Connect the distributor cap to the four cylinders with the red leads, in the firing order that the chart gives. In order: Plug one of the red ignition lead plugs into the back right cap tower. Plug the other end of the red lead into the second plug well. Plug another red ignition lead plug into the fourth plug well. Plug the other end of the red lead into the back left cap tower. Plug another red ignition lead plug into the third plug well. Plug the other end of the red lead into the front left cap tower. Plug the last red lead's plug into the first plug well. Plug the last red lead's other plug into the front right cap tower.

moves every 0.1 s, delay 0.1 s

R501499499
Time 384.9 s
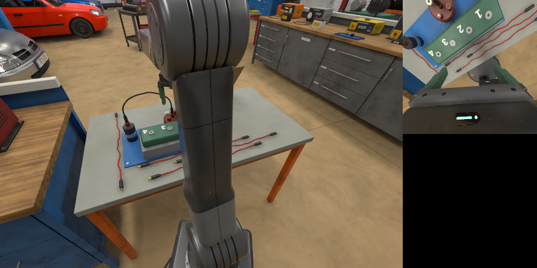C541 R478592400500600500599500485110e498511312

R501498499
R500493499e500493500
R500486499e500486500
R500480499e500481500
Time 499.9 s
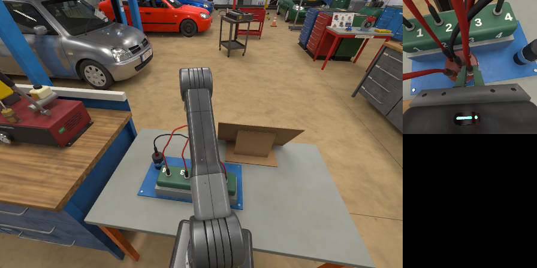C541 R494671409485576437403500523015e496561380

R500498498
hold
hold
R500498498500500500511
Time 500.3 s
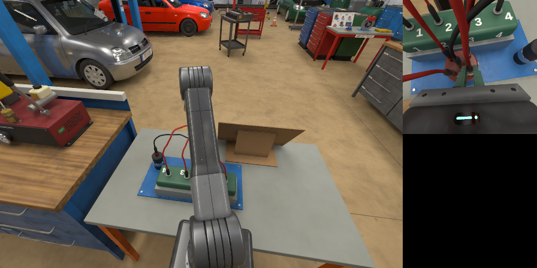C541 R494671408485577438403500523015e495560379

hold
hold
hold
hold
hold
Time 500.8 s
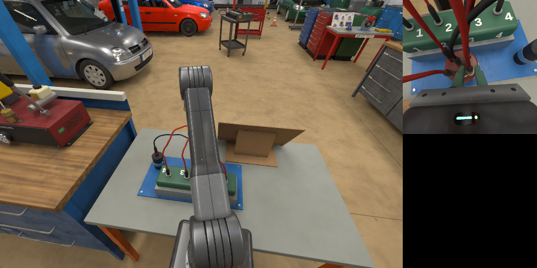C541 R494671408485577438403500523026e495559378

hold
hold
R502493504
R503486510
R505476518501501499500
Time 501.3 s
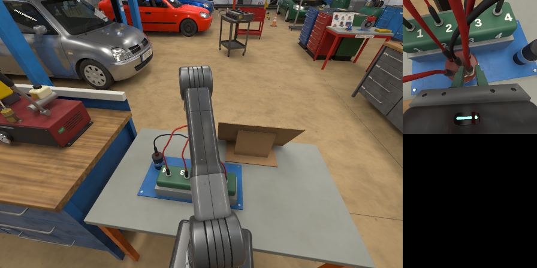C541 R494670409485577438403500523026e496559379

R507467523503502497500
R513458523508506492500
R519452518513511487500
R528452507514516488500
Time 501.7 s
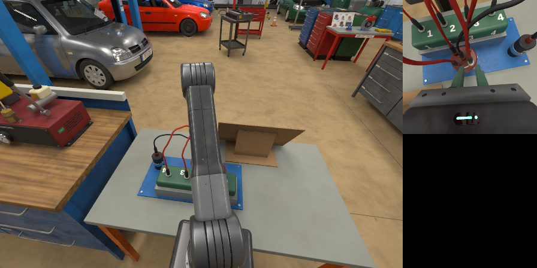C541 R498654419488583446405506530026e498550372

R536459495512521492500
R544469482508523499500
R547477473504523504500
R548483469502522505500
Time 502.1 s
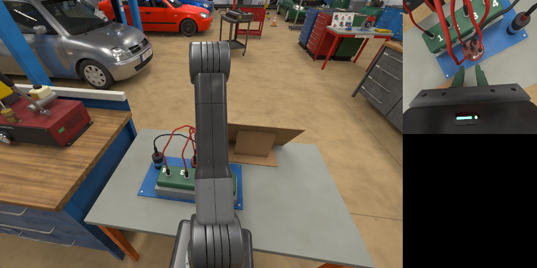C541 R514638416481591463420507559026e511534358

R548486467502521505500
R548487465502520503500
R547487465502519502540
R541489467501517501540
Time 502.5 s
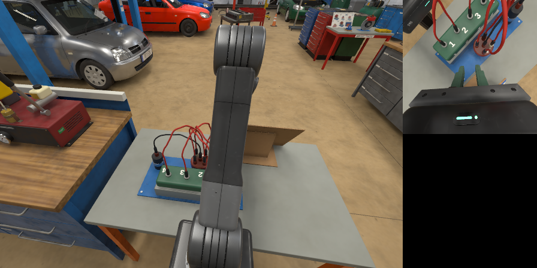C541 R532633403467591474439501579026e521527348

R534492471500514500540
R525494477499511499540
R518495482499509500540
R510496488499506500540
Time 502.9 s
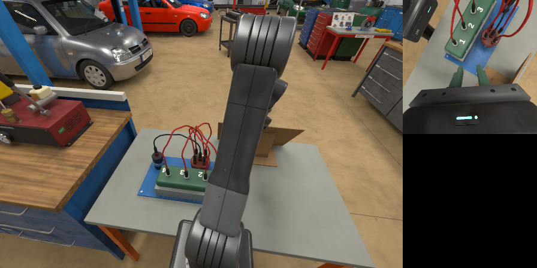C541 R548629391461590482458499591042e528522338

R505497493500503500540
R501499496500501500540
R500500498500500500540
R500499499500499499540
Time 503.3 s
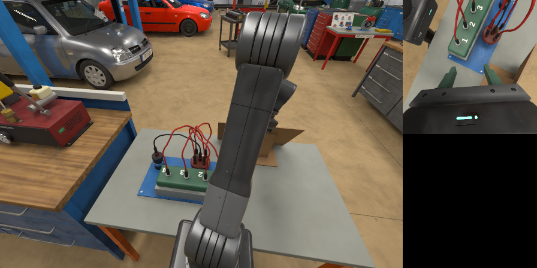C541 R551628388459590484464500593076e530521336

R499499499500500499523
R499499499500500500500
hold
hold
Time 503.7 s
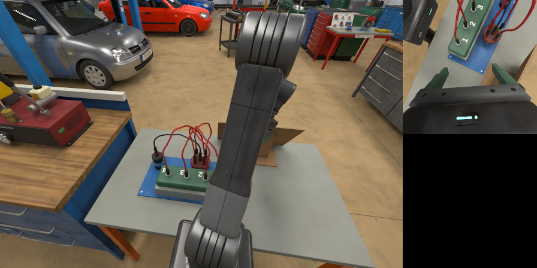C541 R551628388460590484463500593106e529521335

hold
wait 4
R498499499
hold
hold
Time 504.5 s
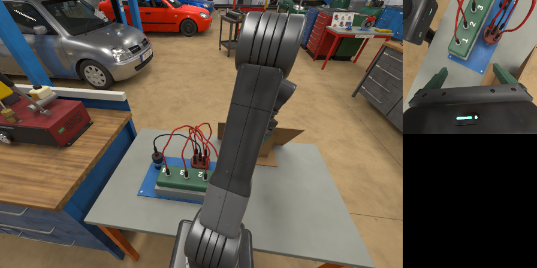C541 R551628388460590484463500593110e529521335

hold
hold
hold
hold
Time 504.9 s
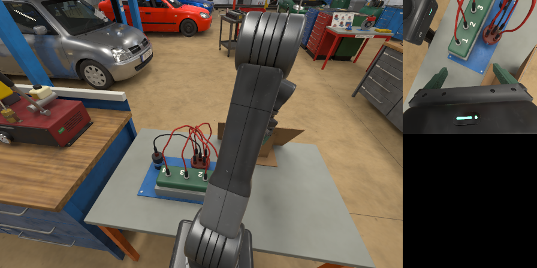C541 R551628388460590484463500593110e529521335

hold
hold
hold
hold
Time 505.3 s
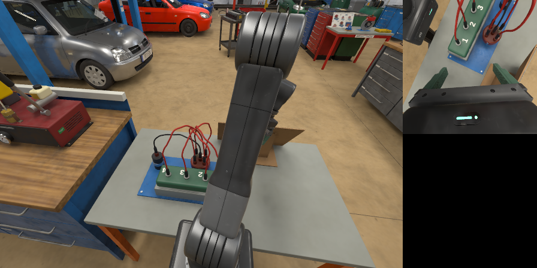C541 R551628388460590484463500593110e529521335

done
